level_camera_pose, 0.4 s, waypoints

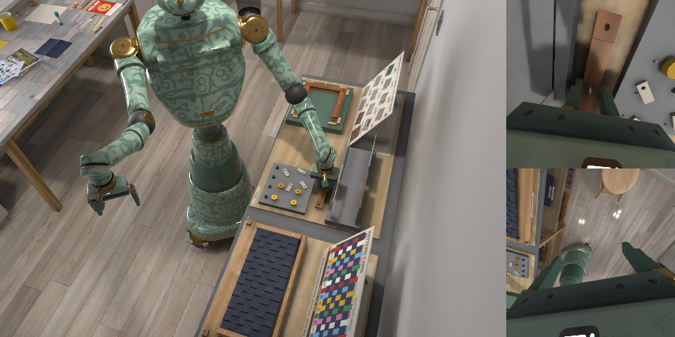R -493 1108 735, 1 100 1, -96 1 -26, 110. L 216 1480 1046, 5 100 -2, -94 5 32, 29. Base. Camera 1510, -5 79 62, 100 6 0
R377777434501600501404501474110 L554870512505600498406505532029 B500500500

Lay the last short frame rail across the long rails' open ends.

L554842515505600498404505526020
